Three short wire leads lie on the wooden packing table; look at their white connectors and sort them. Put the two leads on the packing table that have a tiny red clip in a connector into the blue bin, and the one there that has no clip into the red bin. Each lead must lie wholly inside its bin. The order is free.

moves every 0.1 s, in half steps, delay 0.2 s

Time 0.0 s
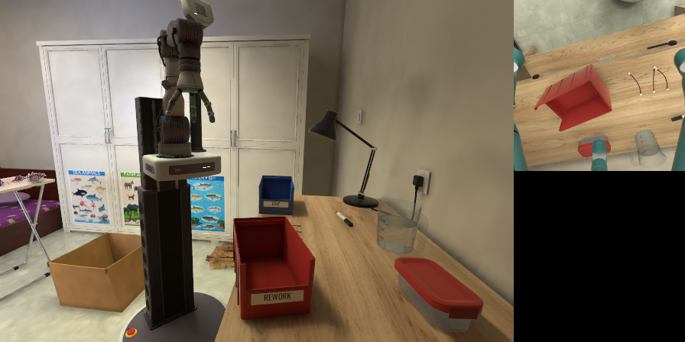C510 R454497437500600499579500562119t500431623i559534623m441534623e427434488

R499500498
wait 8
R500502500t500501500i499500500m501500500
R516512501500498500500t500512500i490494500m510494500
R535524504500496500500
R558538507500494500500t500510499i491495499m509495499
R577550510500492500500t500506499i491495499m509495499
R596562511500492500500t500506500i490494500m510494500
R607570513500490500500t500505500i489494499m511494499
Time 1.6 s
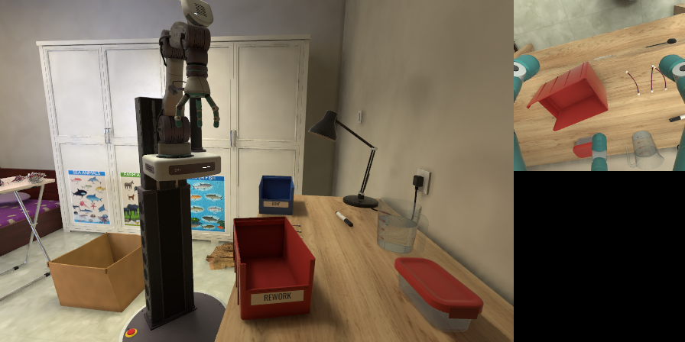C510 R460502438500600499577500564100t500444623i549528623m451528623e430435486

R614574516500490500500t500506500i489494495m511494495
R615574517499488498500t500507500i489494491m511494491
R614574516499488498500t500508499i489494490m511494490
R614574516499488498500t500509496i490494493m510494493
R614576516499490498500t500509493i497498496m503498496
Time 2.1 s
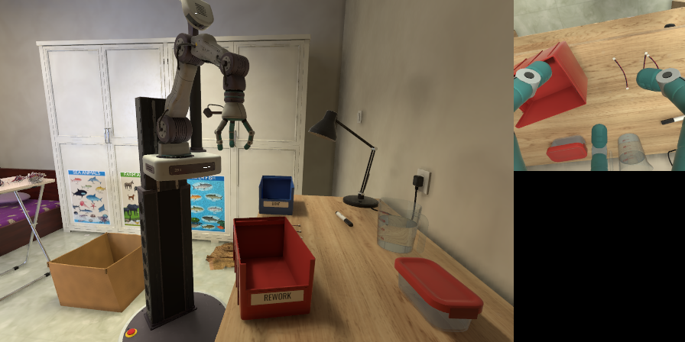C510 R487519442499600500571500570067t500453623i532519618m468519618e447442477

R616576516499490498500t500510491i498499498m502499498
R615574517499490498500t500511492i497499499m503499499
R614574516498488497500t500509495
R608570515498490497500t500503501i497498499m503498499
R600564513498490497500t500503501i489494495m511494495
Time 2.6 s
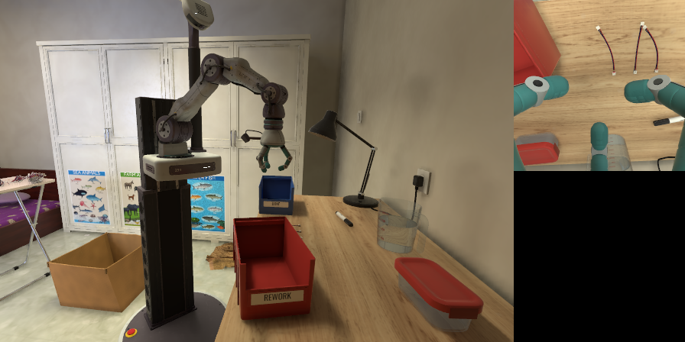C510 R516538447499600501565500576044t500469613i524514611m476514611e470459473

R583552511499492496500t500499499i500500501m500500501
R563540508498494494500t500504497i500500501m500500501
R534522505t500501498i505503502m495503502
R511508502t500501500
hold
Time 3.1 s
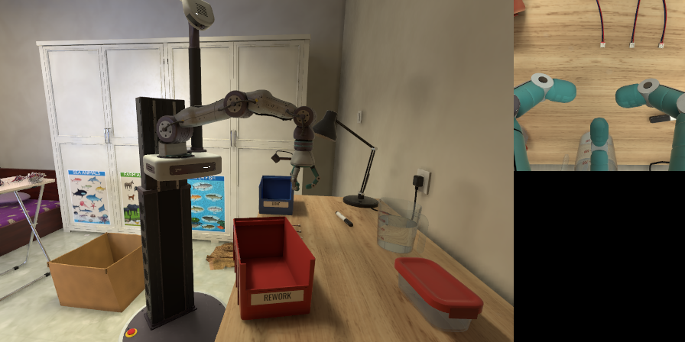C510 R539553450500600500559500581033t500474611i519511610m481511610e486487473

hold
hold
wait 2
R494498502
hold
hold
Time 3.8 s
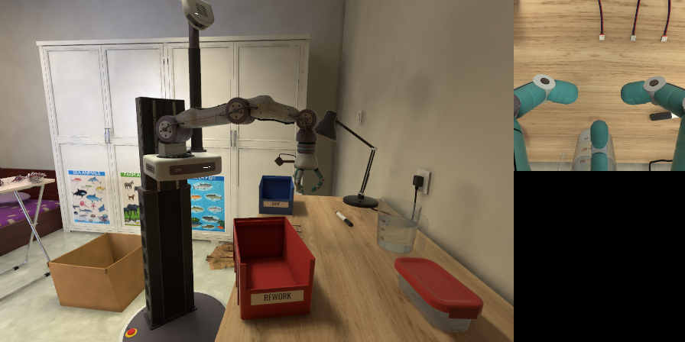C510 R541554450501600499558500581037t500475611i522513611m478513611e487490473

R496498501
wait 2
R496502501
R496512501e502520499
R497526500e502536499
R497542500e502550499
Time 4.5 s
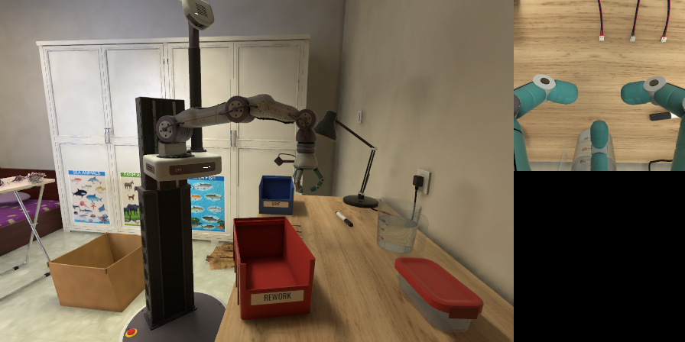C510 R541554450501600499558500581037t500475611i522513611m478513611e487489473

R497552500e503552500
R496560501e503556500
R496554501e501554502
R496548501e501552502
R496546501e501552502
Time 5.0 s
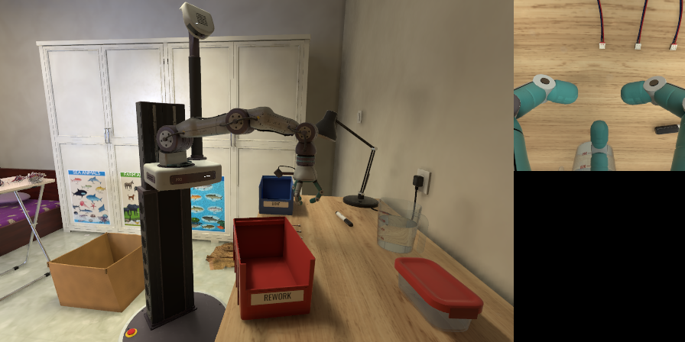C510 R541565450501600499558500581037t500475611i522513611m478513611e487500473

R496548501e501552502
R497546500e501552502
R497544500e501552502
R497538500e501550502
R497526502e501538502
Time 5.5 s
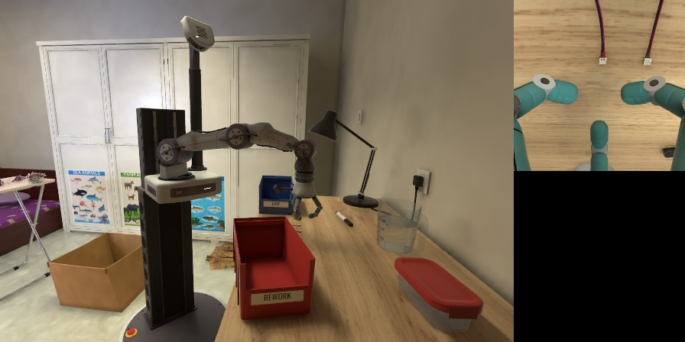C510 R540578450501600499558500581037t500475611i522513611m478513611e487513473

Re501518502
hold
hold
hold
R497500500
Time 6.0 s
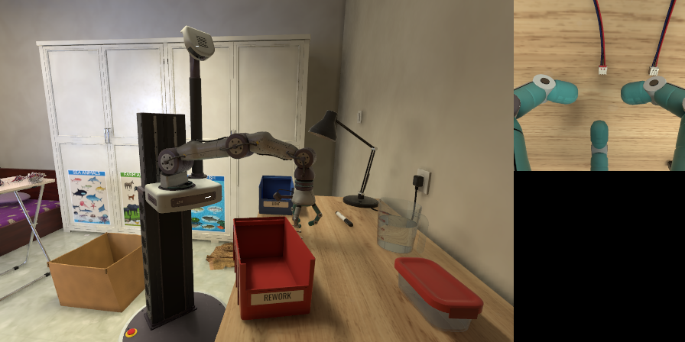C510 R541584450501600499558500581037t500475611i522513611m478513611e487519473

Rt500502500
R496512501t500506500i496498501m504498501
R495530504501500502500
R494544505i496498500m504498500
R494546505t500502500i495497500m505497500
R494540505t500502500i495497500m505497500
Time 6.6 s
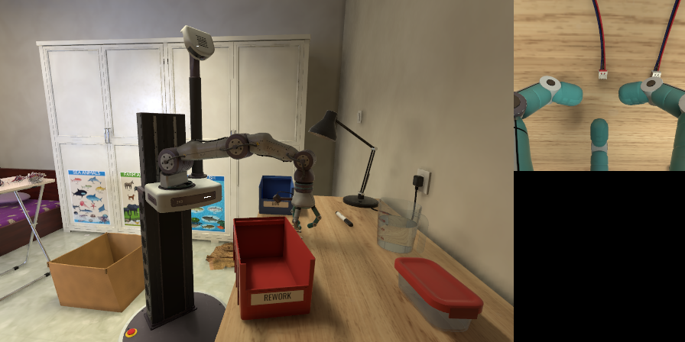C510 R540587450501600500558500581030t500479611i520511612m480511612e487521473

R495530504t500503500i495497500m505497500
R497522502t500503500i495497500m505497500
R498516501t500504500i495497500m505497500
R498508501t500504500i495497500m505497500
R496504501501500502500t500504500i495497500m505497500
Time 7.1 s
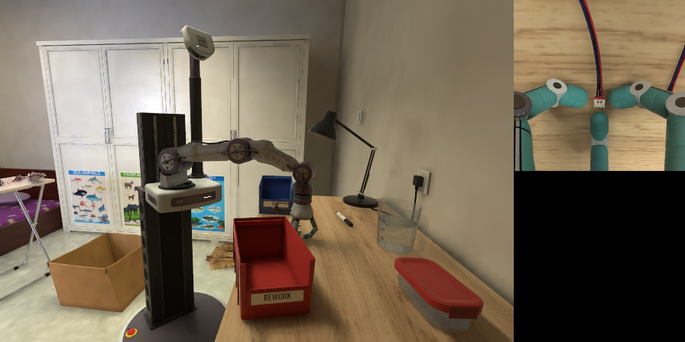C510 R540596451500600500558500581018t500483611i513507612m487507612e488524473

Rt500504500i496497500m504497500
Rt500499500i499500500m501500500
Rt500501499i497498498m502499498
Rt500503497i494497495m505497495
R497498500t500505497i493496495m507496495
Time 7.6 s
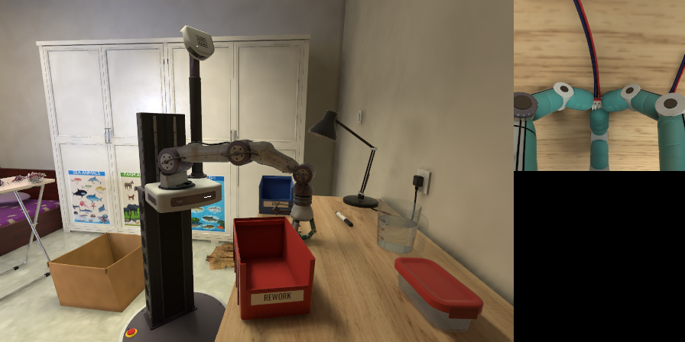C510 R540597451500600500558500581007t500487611i508505611m492504611e488525473

R497490500
R497474500
R498458501m506497496
R497440512499498498500i493496494
R493428528500494500500
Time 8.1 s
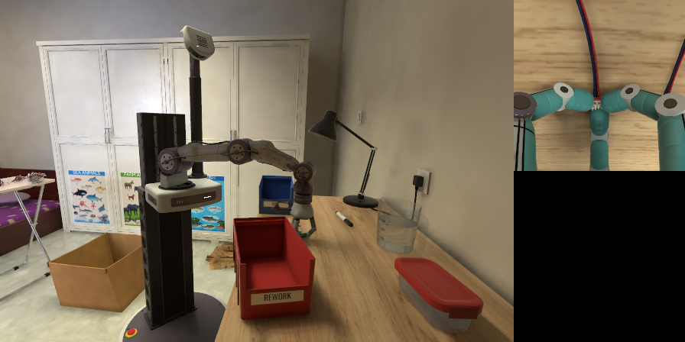C510 R540594451499600500558500581006t500488610i508504611m493504610e488524473

R489422556500484500500
R486426585500472500500
R484430606500462500500
R483434615500460500500
R484436616501460502500
